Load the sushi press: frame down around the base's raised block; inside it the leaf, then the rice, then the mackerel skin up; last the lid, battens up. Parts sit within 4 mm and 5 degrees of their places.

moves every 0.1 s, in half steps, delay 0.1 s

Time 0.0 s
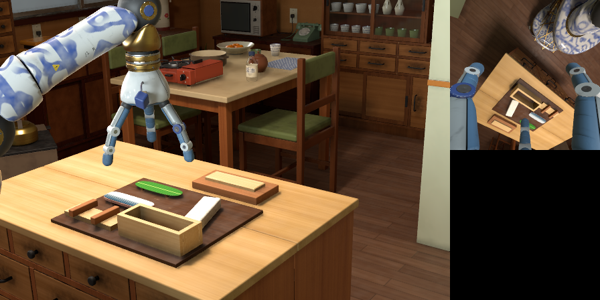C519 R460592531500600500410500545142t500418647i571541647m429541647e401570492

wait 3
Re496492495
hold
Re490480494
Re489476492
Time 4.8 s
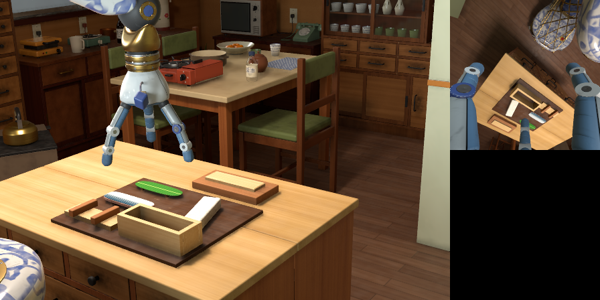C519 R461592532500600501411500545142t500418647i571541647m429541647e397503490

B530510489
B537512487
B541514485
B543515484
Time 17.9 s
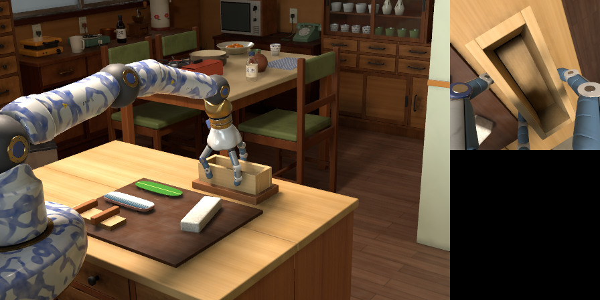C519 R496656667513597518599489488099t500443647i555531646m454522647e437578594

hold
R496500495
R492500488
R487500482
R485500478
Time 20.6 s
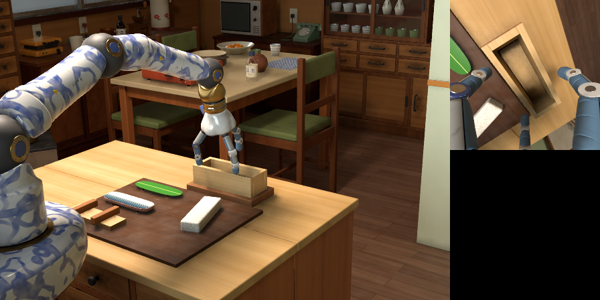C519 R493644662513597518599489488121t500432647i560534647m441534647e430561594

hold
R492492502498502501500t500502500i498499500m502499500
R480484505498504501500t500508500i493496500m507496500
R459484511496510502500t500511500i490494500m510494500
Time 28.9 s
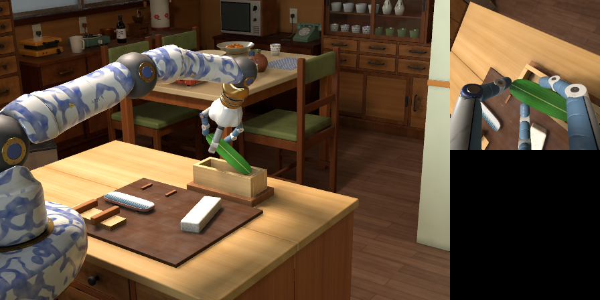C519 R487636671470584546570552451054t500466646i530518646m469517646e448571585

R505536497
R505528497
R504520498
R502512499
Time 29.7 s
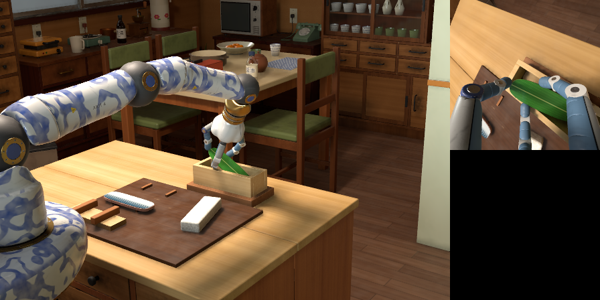C519 R488644670471583547570552451055t500466647i531518646m469518646e449575585

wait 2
Rt500501500i498499500m502499500
Rt500500501i499500500m501500500
Rt500499500i501501500m499501500
Rt500498500i501501500m498501500
Rt500497500i502501500m498501500
Rt500497500i503501500m498502500
Rt500496500m498501500
Ri502501500
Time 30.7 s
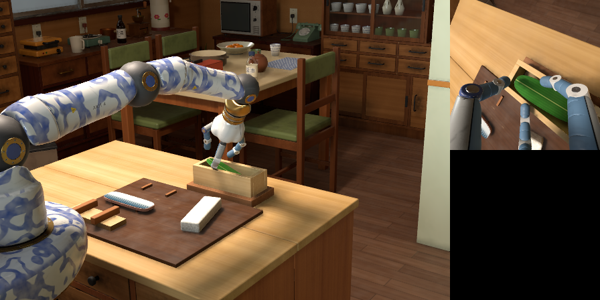C519 R488644670471583547570552451060t500463647i533519646m467520646e449575585

hold
Rt500499500m499500500
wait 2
R498490490497504499500t500495500i505503500m495503500
R493484477494510496500t500492500i508505500m492504500e469430508
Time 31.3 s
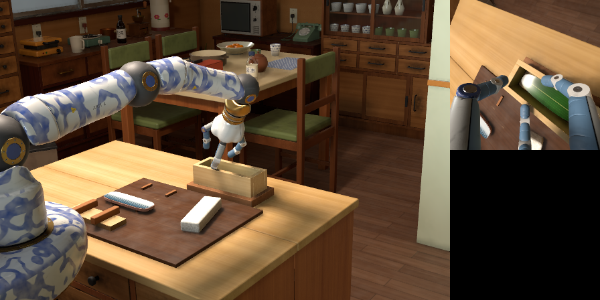C519 R488644670471583547570552451064t500460647i534520646m466520646e449572585

R487486459489518490500t500492500i507504500
R483494446482524486500
R480500439480528485500
R480506439478528486500
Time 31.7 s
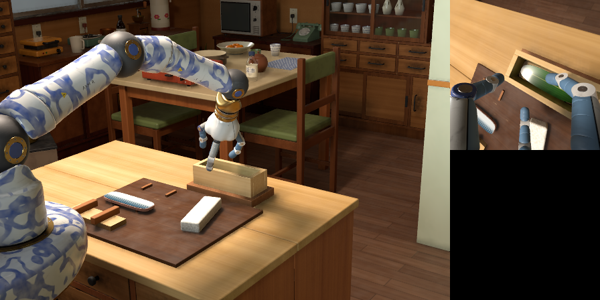C519 R486642660483589543565542437080t500452647i541524646m458524646e437552587

R481508441478528486500
R483510442476528487500
R483512442477528489500
R482514444475530490500
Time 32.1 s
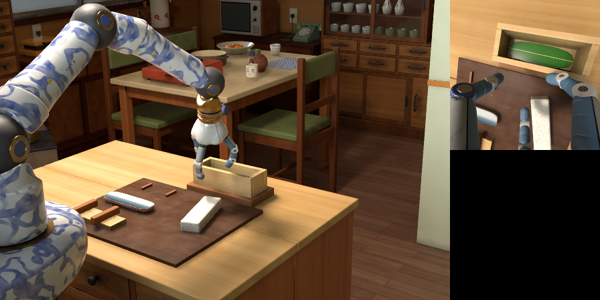C519 R483644647500595530553526419081t500451647i542524646m458524646e424543588

R482514444475530490500
R482516444474528492500
R484516443474528492500
R485518445475528494500
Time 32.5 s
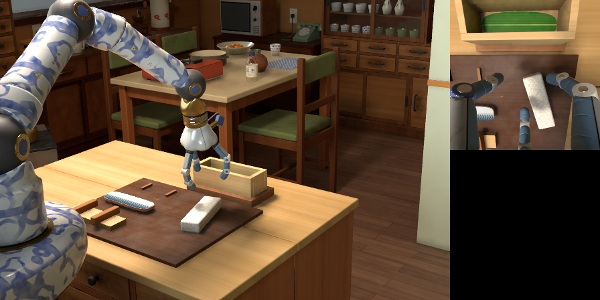C519 R479648634510599513535508407081t500451647i542524646m458524646e413542592

R484520448478526495500
R485524450480522496500
R489524459487512500500
R492522473
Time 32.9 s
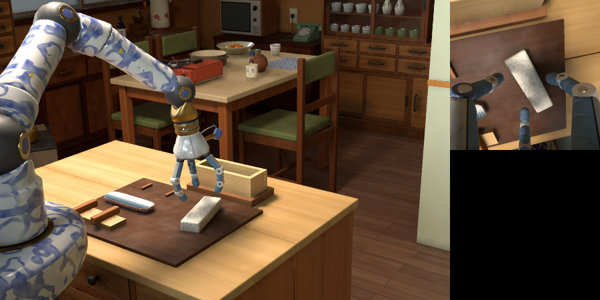C519 R476652623514599496518494402081t500451647i542524646m458524646e407545595

R498514486
hold
hold
hold
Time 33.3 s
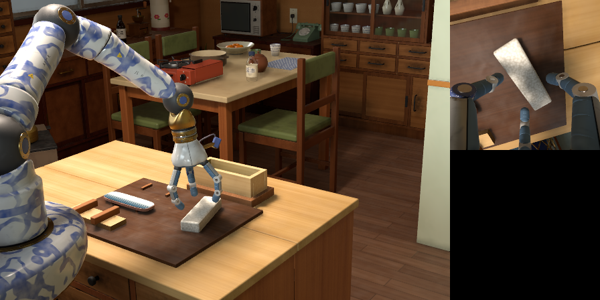C519 R476655620514599495518492402081t500451647i542524646m458524646e408545595

hold
R501512502501500497500
R502524504
R501532502
R503532501
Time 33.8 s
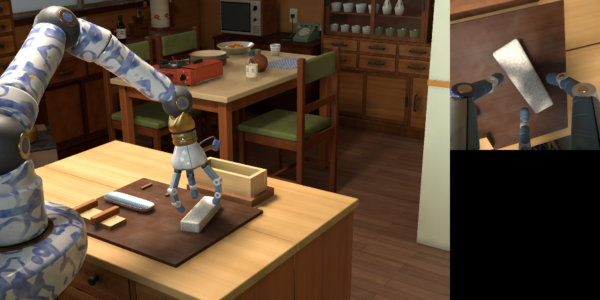C519 R476658621515599495518492402081t500451647i542524646m458524646e408548596

R502528499
R500520500
R499510498
R500504500
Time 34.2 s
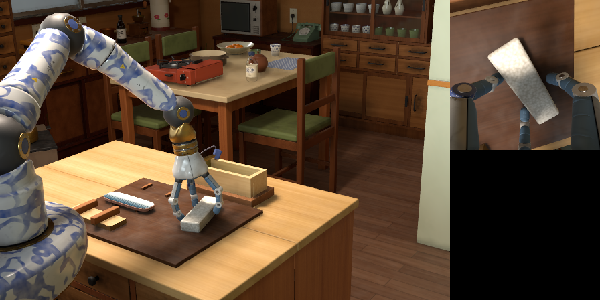C519 R476663621515599495518493402081t500451647i542524646m458524646e410551597

R500500500
hold
hold
Rt500506500i495497500m505497500
Rt500511500i490494500m510495500
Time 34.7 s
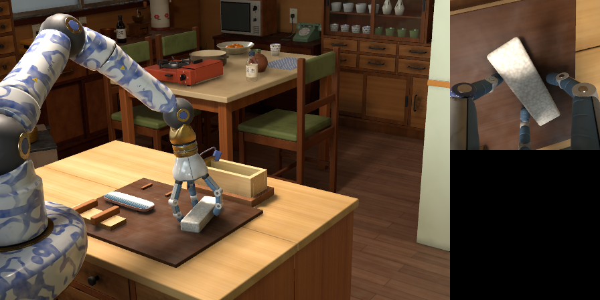C519 R476664621515599495518493402080t500452647i541524646m458524646e410551597

Rt500512500i490494500m510494500
Rt500512500i490494500m510494500
Rt500501499i498499499m501500500
Rt500503498i493496498m504499499
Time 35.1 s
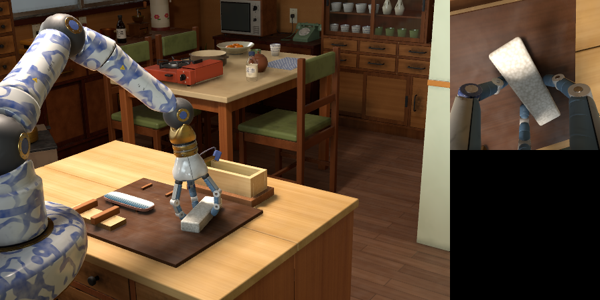C519 R476664621515599495518493402064t500461647i536521647m466518647e410551597

Rt500504498i491494497m506499498
Ri491494498
Rt500506499i490494498m507498499
Rm506499499
Ri491494498
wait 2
R500484500i491494498
R501470502500498500500
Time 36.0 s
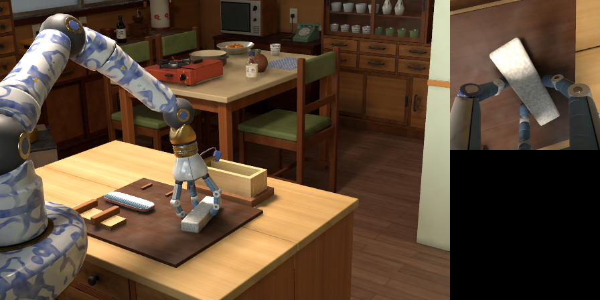C519 R476664621514599495518493402058t500464646i534520646m469517646e409550597

R502458504500488500500i492494498m505500499
R502450508500476500500e493472486
R503450512500468500500e495470485
R506452517500464500500i492496498m504498499
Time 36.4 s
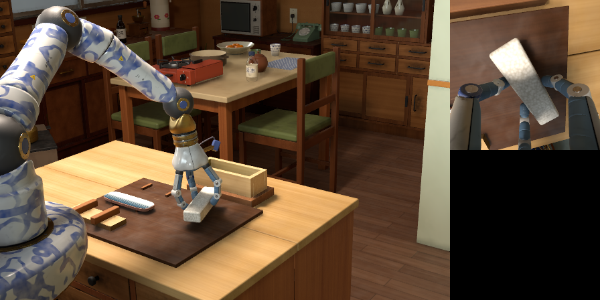C519 R476654622515599497530493405057t500464646i534519646m469517646e408544594

R510456522500462500500
R512460525500462500500
R514464529500464500500m504500499
R514468535500464500500
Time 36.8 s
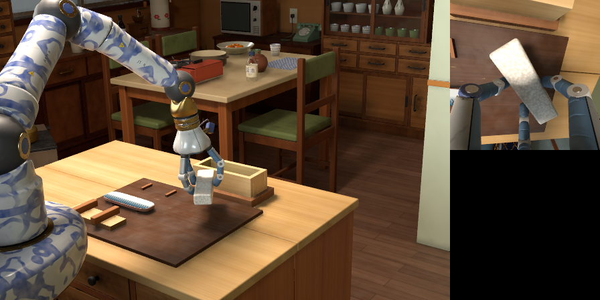C519 R479646627515599501555493417056t500465646i533520646m469516645e411540591

R516476539500464500500m505500499
R517480541500462500500i494495499
R518484542500462500500
R519488544501462502500m504501500
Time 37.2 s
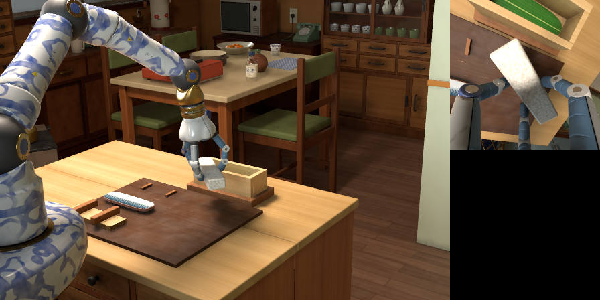C519 R482641635514599505576492435056t500465646i533519646m470516645e415541591

R520494542501464502500
R520494542502464499500i493495498
R519496544502464499500i493496498m504499499
R519496544500462500500
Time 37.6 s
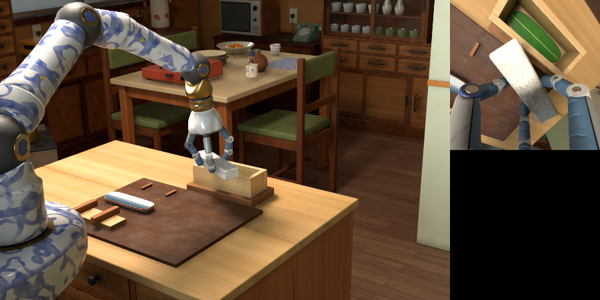C519 R486639645512599508590492458056t500465646i533519646m470516646e422547591

R521498545500462500500
R520498546502464499500
R520500548503472501500
R520502548503482501500
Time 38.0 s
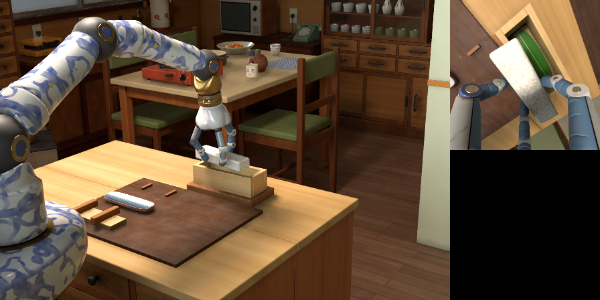C519 R490639655510599511598492484055t500465646i533519646m470515646e431557593

R517508541502490499500
R512510530m504500499
hold
R504500505
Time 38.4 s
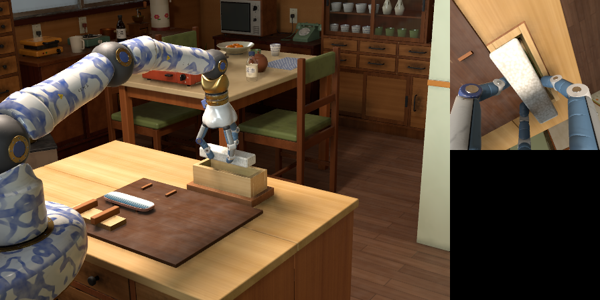C519 R493641663509599512599492490055t500465646i533519646m470515646e436568593

hold
hold
hold
hold
R498508501502500499500m504501499
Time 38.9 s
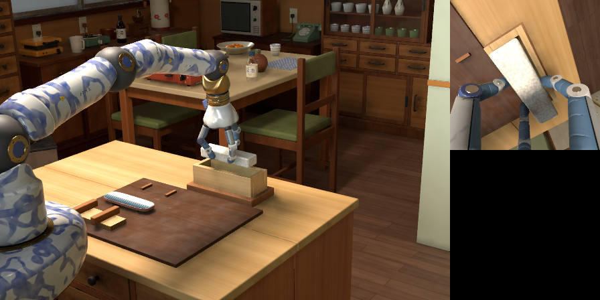C519 R494641663509599512599492490055t500465646i533519646m470515646e436568593

R498518501504502498500
R500520500
R500514500i494495498
R500514500
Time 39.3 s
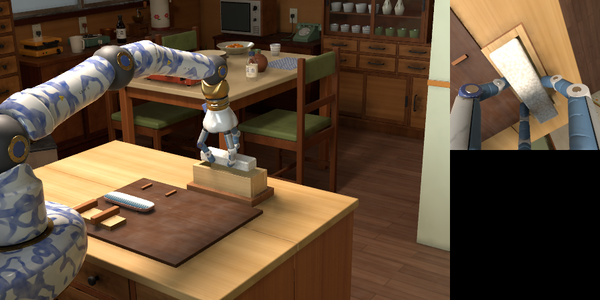C519 R493645663510599514599492489055t500465646i533519646m470516646e435568594

R500512500
Ri493496498m503499499
hold
R499498498
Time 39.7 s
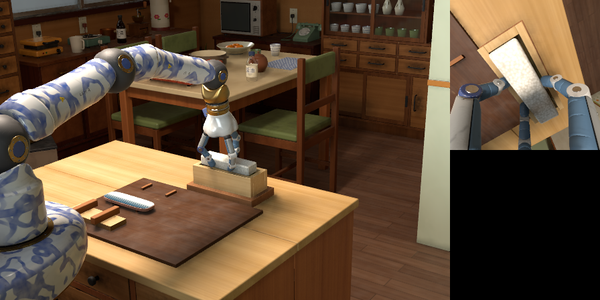C519 R494647663510599514599492489055t500465646i533519646m470516645e436569594

hold
hold
Ri494496499m504501500
R500498500
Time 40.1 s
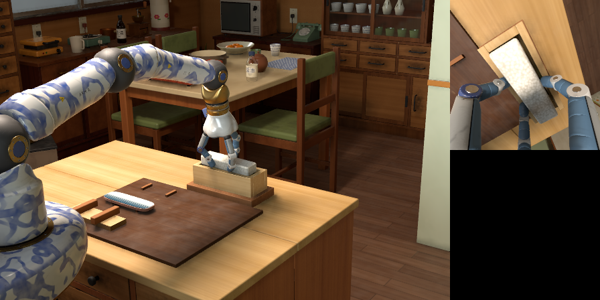C519 R493647663510599514599492489055t500465646i533519646m470515645e435569594

hold
Rt500494500i504502500m497502500
Rt500493501i504503501m496502501
Rt500493501i504503501m495502501
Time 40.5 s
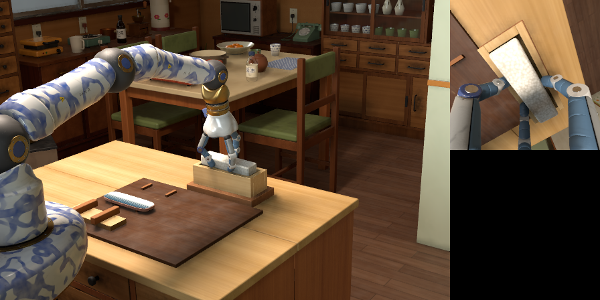C519 R493647663510599514599492489061t500461646i535520647m468517646e435569594

R500500500t500493501i504503501m496502501
Rt500494500i503502500m497503500
Rt500495500m497503500
Rt500497500i502501499m497503500
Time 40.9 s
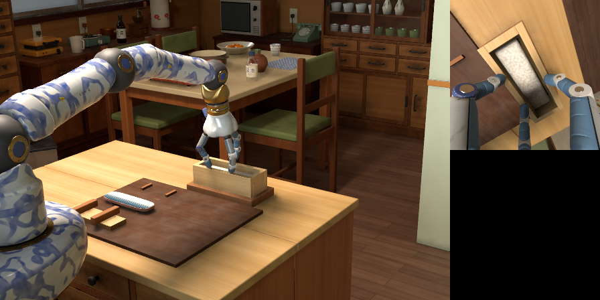C519 R493647663510599514599492489072t500453647i539523647m464519647e436569594

Rt500498500i503501499m497503500
Rm497503500
Ri502501500m497503500
Rm496502500
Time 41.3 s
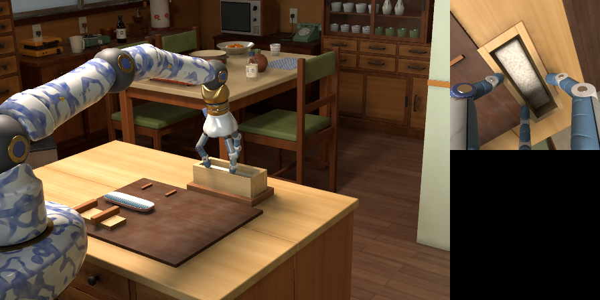C519 R493647663510599514599492489079t500452647i542524647m461523647e436569594

hold
Rm497502500
R499500498t500498500i502501500m496502500
R493494494498502501500t500492500i507504500m491505500
R485490487495506503500t500487500i511507500m484509499
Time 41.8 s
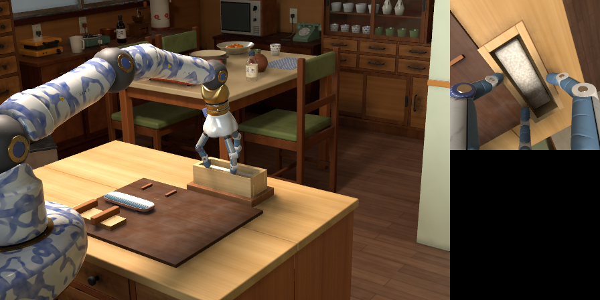C519 R493647663510599513599492488085t500449647i544525647m456525647e435568594

R471490476490512507500t500483500i515509500m484509500
R459494469487516510500t500483500i516509500m485509500
R454498464485518511500t500484500i516509500m486508500
R457502465485516511500t500485500i514508500m488507500
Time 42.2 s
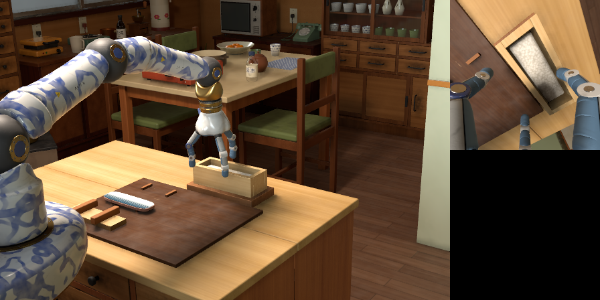C519 R485646656504600504598497478128t500428647i562536647m437536647e430562595

R467502472491512509500
R478502482t500494500
R489498490i501500500
R496500497498500501500
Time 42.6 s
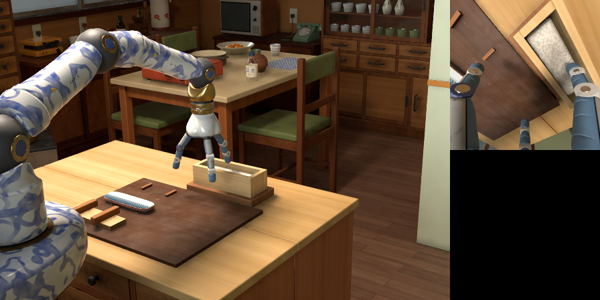C519 R480646652501600500596500473142t500418647i571541647m429541647e427558595

R500500500
hold
hold
R500510500
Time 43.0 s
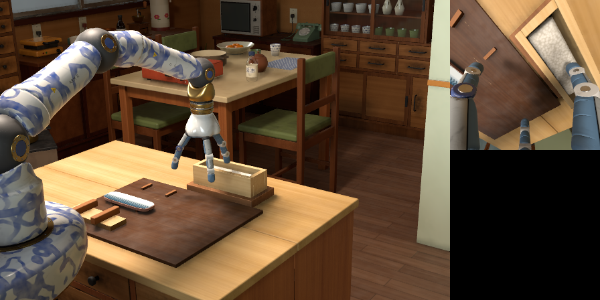C519 R480646652500600500596500473142t500417647i571541647m429541647e427558595

R500522500
R502528499
R502526499
R500520500
